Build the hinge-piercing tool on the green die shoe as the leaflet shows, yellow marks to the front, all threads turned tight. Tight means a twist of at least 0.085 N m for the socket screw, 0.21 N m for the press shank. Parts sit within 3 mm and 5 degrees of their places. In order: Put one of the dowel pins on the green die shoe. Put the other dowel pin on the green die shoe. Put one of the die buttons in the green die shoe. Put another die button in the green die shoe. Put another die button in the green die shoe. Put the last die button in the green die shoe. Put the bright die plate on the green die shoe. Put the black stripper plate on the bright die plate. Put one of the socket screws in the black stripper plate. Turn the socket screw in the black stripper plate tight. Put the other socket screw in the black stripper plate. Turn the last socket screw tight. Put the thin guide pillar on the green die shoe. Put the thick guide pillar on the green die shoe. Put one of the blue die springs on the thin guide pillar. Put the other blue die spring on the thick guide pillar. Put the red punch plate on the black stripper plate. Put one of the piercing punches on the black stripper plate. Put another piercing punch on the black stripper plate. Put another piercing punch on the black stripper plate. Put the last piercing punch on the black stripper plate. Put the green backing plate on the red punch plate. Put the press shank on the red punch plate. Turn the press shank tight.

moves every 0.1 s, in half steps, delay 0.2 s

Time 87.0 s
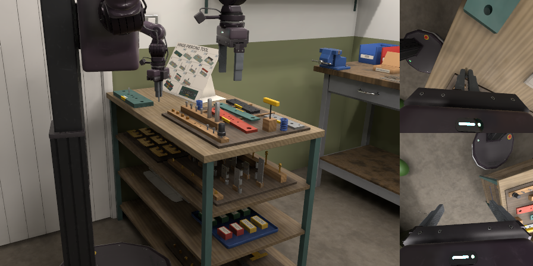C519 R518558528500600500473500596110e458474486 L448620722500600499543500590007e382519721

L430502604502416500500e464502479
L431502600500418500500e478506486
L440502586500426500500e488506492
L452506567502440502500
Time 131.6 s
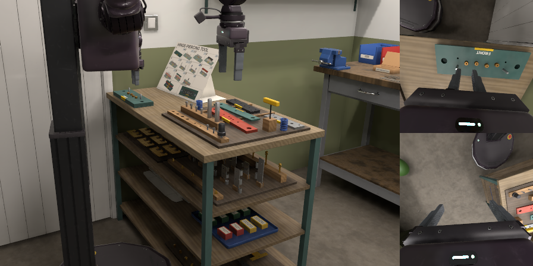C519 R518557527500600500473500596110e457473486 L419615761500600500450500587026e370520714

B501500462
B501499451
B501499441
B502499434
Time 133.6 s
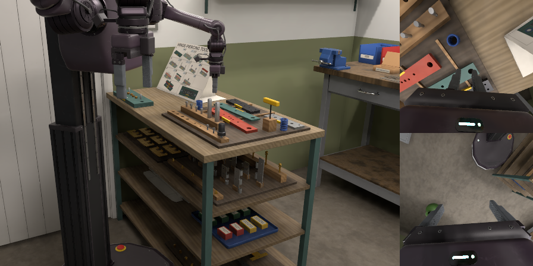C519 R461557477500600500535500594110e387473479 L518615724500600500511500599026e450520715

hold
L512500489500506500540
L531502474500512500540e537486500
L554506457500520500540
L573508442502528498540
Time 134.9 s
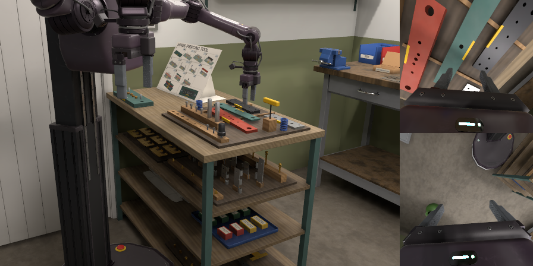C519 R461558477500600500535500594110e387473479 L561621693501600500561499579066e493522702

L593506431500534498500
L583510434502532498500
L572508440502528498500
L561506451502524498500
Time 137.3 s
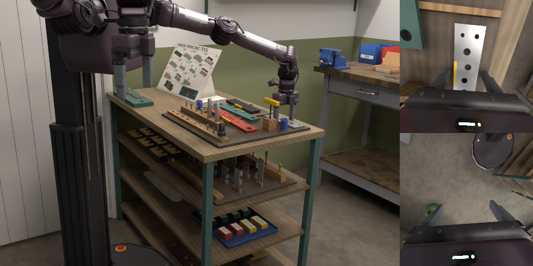C519 R461558477500600500535500594110e387474479 L591635671501600501586499550076e521538657

L494498499500500500460
L496498499500500500460
L496496499500500500490
L496486499500500500490
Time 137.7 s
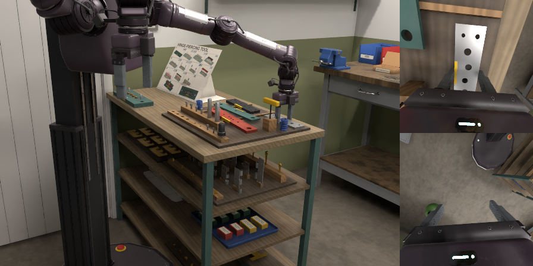C519 R461558477500600500535500594110e387474479 L591635671501600501587499550056e521538656

L494472501500500500490
L489446505
L475430508
L453430519e466442602
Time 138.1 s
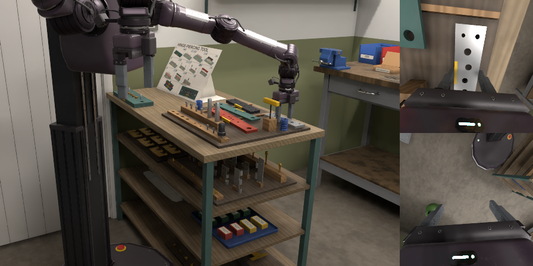C519 R462558477499600500535500594110e386474479 L591631672500600501587499550056e520533662

L431450532e450454604
L415472542e436470599
L406484546e426482591
L403488549e422488581
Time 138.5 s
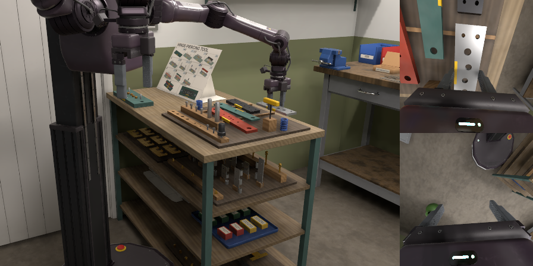C519 R461557477500600500535500594110e386474479 L577621678501600501587499550056e509523687

L403488549e420490570
L401490550
L401488550
L403488549
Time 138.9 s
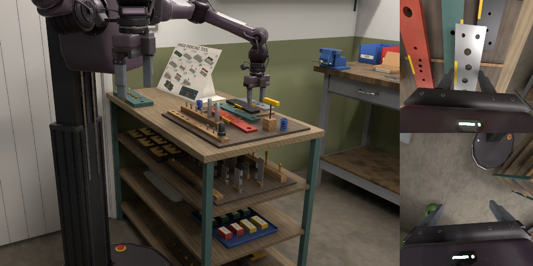C519 R461557477500600500535500594110e387473479 L556620690501600501587499550056e489520704

L403488549
L403490549e410496529
L404490549e409500523
L404490549e405498516
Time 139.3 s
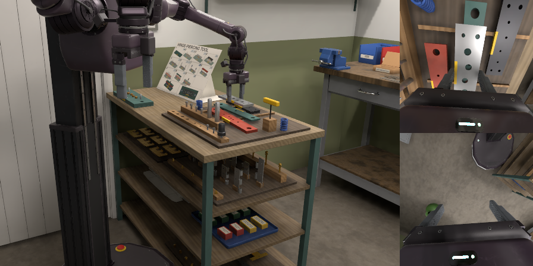C519 R461557477500600500535500594110e387473479 L535619701501600501587499550056e468519713

L410490545e412496510
L441490528500502500500e446496504
Le486496503
L502494498500500500500
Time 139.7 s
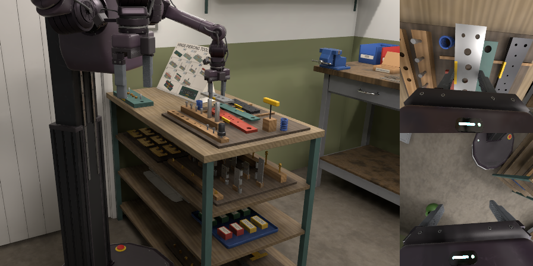C519 R461557477500600500535500594110e387473479 L517618711501600501587499550056e450518715

hold
L492492502
L455490520
L415488542
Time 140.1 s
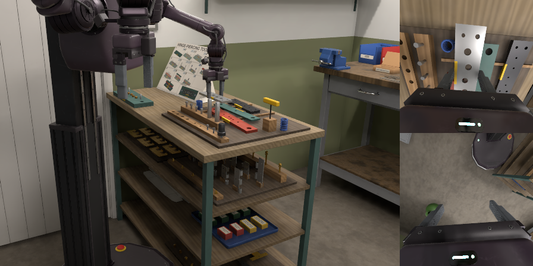C519 R461558477500600500535500594110e387473479 L518618711500600501587499549056e450518715

L397488552e413484489
L399488552e418488484
L404490549e426484480
L406490548e431480477
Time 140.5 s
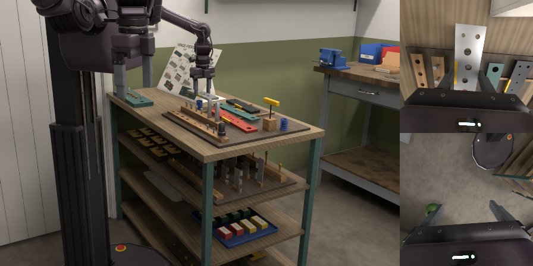C519 R460557477500600500535500594110e387473479 L498617721501600500587499549056e432515713

L404490549e439480475
L403488549e451464474
L401488550e470440476
L401488551e491428479
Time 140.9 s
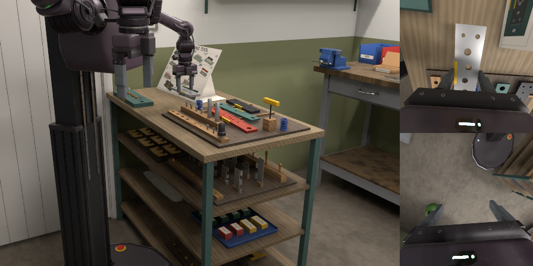C519 R461557477500600500535500594110e387473479 L477616732501600500587499549056e418509707

L403488551500500502500e507428484
L403488551e518436488
L403488551e522446491
L403488549e527456494
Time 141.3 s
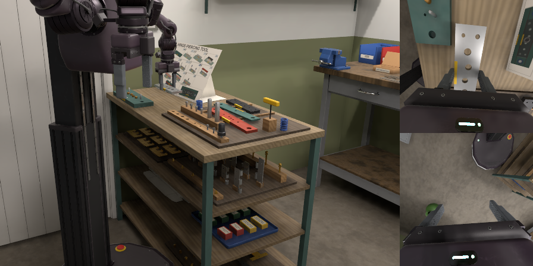C519 R461557477500600500535500594110e387473479 L456615744500600500587500549056e418494704

L403488549e520474497
L403486549e502496500
L401486550e490512502
L403488549e489520505
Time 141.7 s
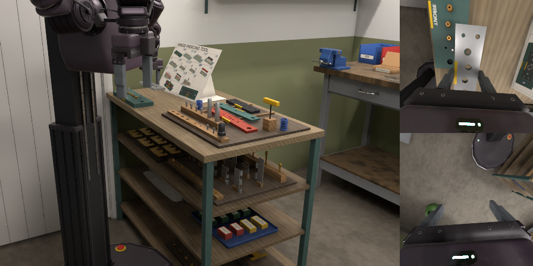C519 R461557477500600500535500594110e387473479 L435614755500600500587500549056e421489703

L403490549e489526507
L406490548e488536509
L414494544
L423504540
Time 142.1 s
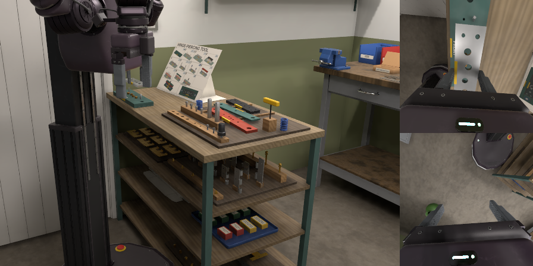C519 R460557477500600500535500594110e387473479 L414613767500600500587500549056e419495704

L445520529
L467534518
L485532506
L496520499
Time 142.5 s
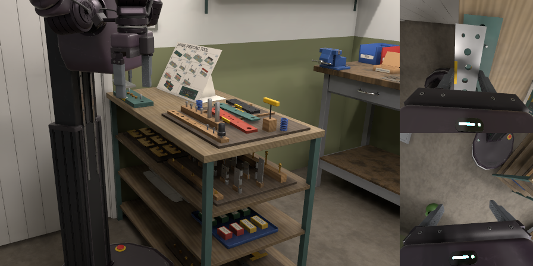C519 R460557477500600500535500594110e387473479 L401619774500600500587500549056e417508707

L499504496
hold
hold
hold
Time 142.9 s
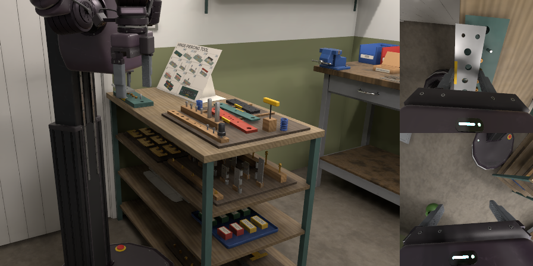C519 R460557477500600500535500594110e387473479 L400623774500600500587500549056e416512707

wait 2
L516494498e500502500
L532494497e500500500
L544494494e504490501
L548496493
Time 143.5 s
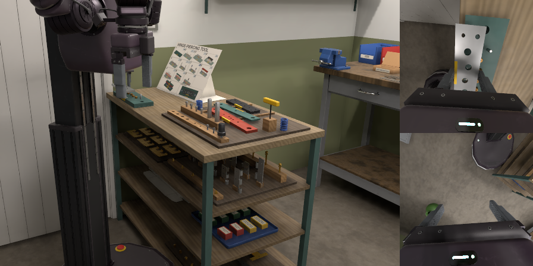C519 R460557477500600500535500594110e387473479 L402623774500600500587500549056e416513707

L539498493
L523502495
L512504497
L506506499
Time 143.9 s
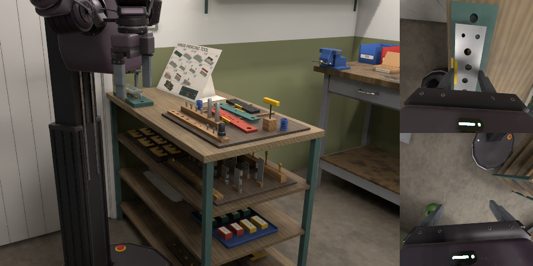C519 R461557477500600500535500594110e387473479 L411624773500600500587500549056e417512707

L500506498
L500508498
L500514498
L500520498
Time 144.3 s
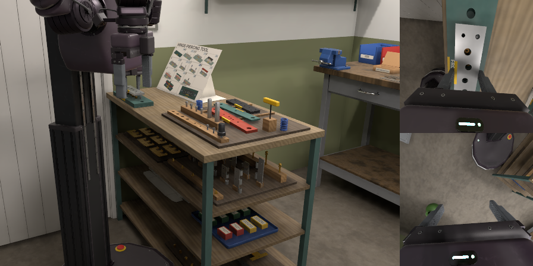C519 R460557477500600500535500594110e387473479 L412627773500600500587500549056e418514708

L500518498
L500512498
hold
hold
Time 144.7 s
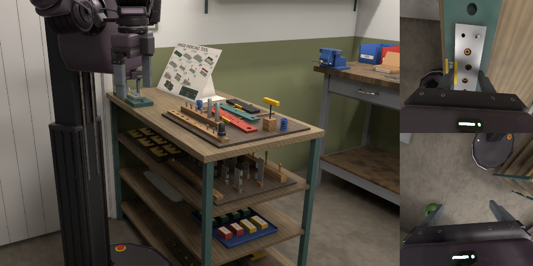C519 R461557477500600500535500594110e387473479 L412632773500600500587500550056e419519708

hold
L500502498500500500516
hold
hold
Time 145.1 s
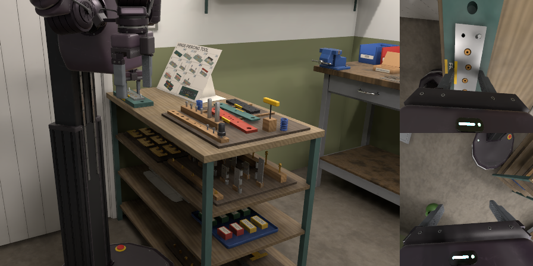C519 R461557477500600500535500594110e387473479 L412632773500600500587500549056e419519708

hold
hold
hold
L500486498
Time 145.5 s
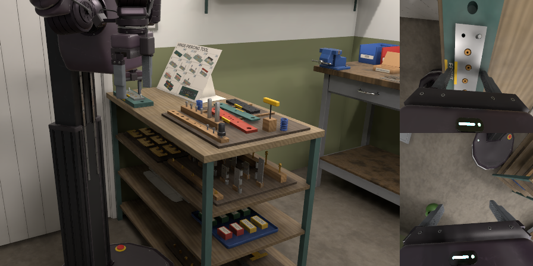C519 R460557477500600500535500594110e387473479 L412633773500600500587500550072e419519708

L500468498
L507452496500500500504
L522446491
L547456481
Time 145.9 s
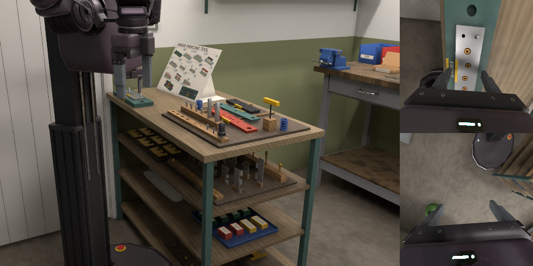C519 R461557477500600500535500594110e387473479 L413627773500600500587500549072e418514708

L579478469
L602496462502500500500e499478496
L612502460e504492501
L612502460e513494505
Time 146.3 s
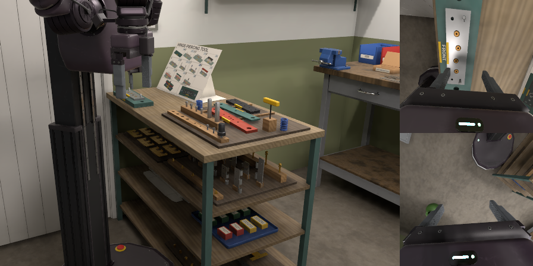C519 R460557477500600500535500594110e387473479 L429621767500600501587499549076e417505706

L614502459500500500500e523502511
L613500458
L613502458500500500500
L612502460
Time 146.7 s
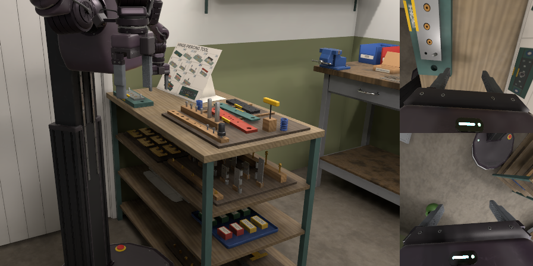C519 R461557477500600500535500594110e387473479 L455622758500600502587499550076e422505708

L612502460502500500500
L613500458e551518517
L611500458e559526517
L612502460500502500500e567524515
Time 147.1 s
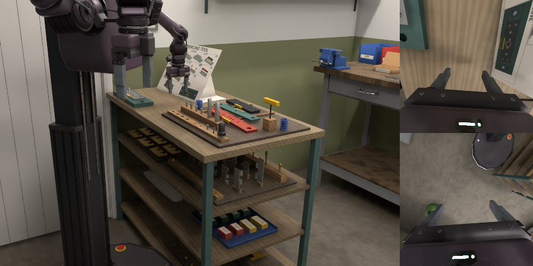C519 R461558477500600500535500594110e387473479 L483622748500600503587499550076e432508712

L612502460e573520512
L612500460502500500500e577522507
L612500460502500502500
L611500458
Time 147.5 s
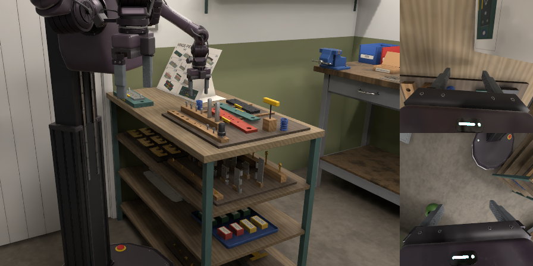C519 R461558477500600500535500594110e387474479 L505623741499600503587499549076e448513715

L611500458
L609500458502500500500
L609500458
L602500462e597518465
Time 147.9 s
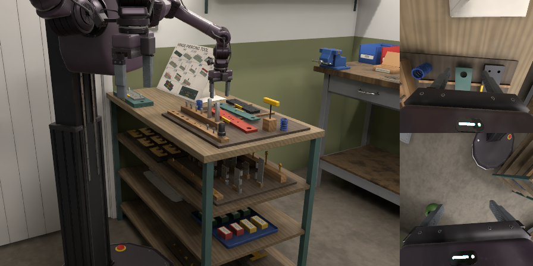C519 R461557477500600500535500594110e387474479 L530624732498600504587500549076e469518713

L587500468e584514464
L566498475e567512468
L543498484
L522496491502500500500
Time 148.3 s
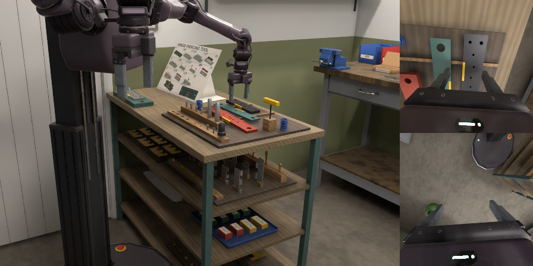C519 R461558477500600500535500594110e387473479 L550624724498600504587500549076e487522705

hold
hold
hold
hold
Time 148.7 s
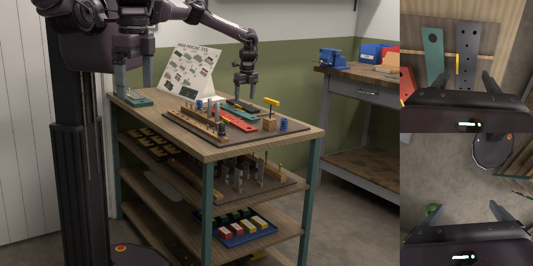C519 R461557477500600500535500594110e387473479 L554624723498600505587499549076e490523703

L498512500
L497524503498498502500
L495532503498496502500
L495534503
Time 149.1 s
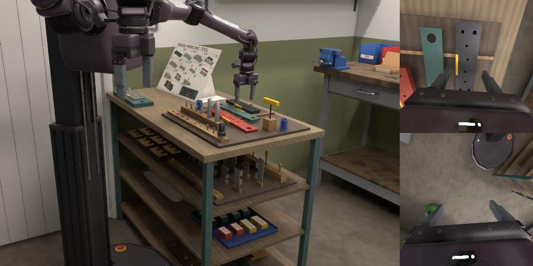C519 R461557477500600500535500594110e387473479 L553627724497600504587500550076e492524702

L494528501
L494520499
L496508499500500500500
hold
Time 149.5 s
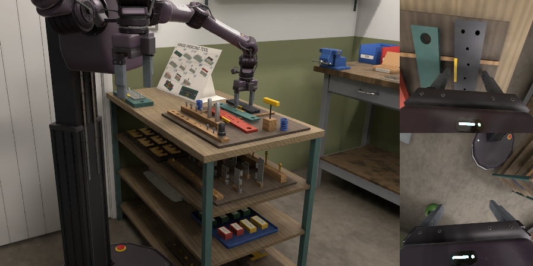C519 R461557477500600500535500594110e387473479 L553634724497600504586501551076e494526700

hold
L498498498500500500460
L498498498500500500460
L498498498500500500460
hold
L498498498500500500460
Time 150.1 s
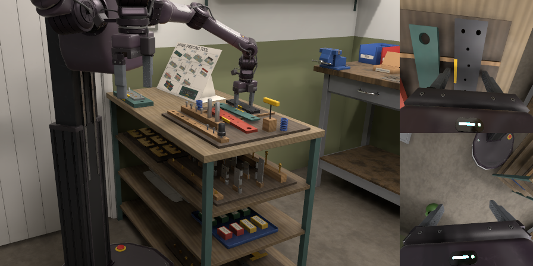C519 R461557477500600500535500594110e387473479 L553634724497600504586501551076e494527700

L498498500500500500460
L498494500500500500490
L498484500500500500490
L496470501500500500490
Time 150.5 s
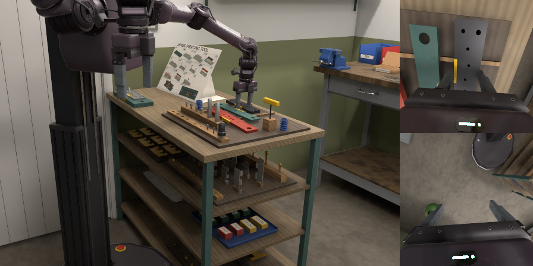C519 R461558477500600500535500594110e387473479 L553634724497600504586501551056e494527700

L491442498
L481418498
L457416502
L434434507
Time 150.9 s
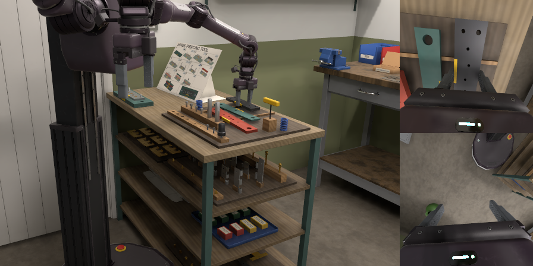C519 R461557477499600500535500594110e387474479 L552627725496600504586501550056e489523704

L412460512
L398482513500500498500
L391492515e399490525
L391494515e401492517
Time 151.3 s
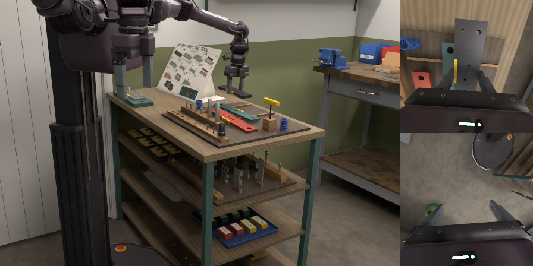C519 R461557477500600500535500594110e387474479 L537616727497600504586501550056e468518713

L392494512498500500500e404490510
L388494513
L391494515
L390496519500500500500
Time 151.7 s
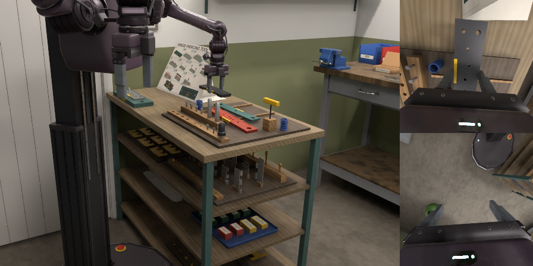C519 R461557477500600500535500594110e387473479 L513616730498600503586501550056e446515715

L392496523e414486483
L391494525
L393494527
L393496527500500500500
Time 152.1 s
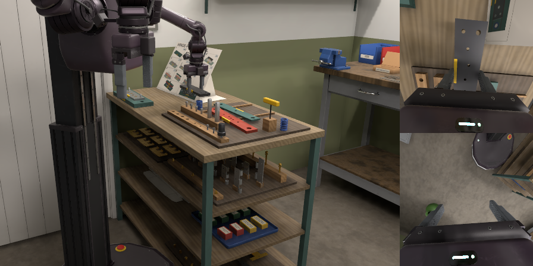C519 R461557477500600500535500594110e387473479 L489617735498600503587500550056e427512711

L394496530e453460474
L393494533500498500500e479440478
L395494536500498500500e496434482
L396494538e509442488
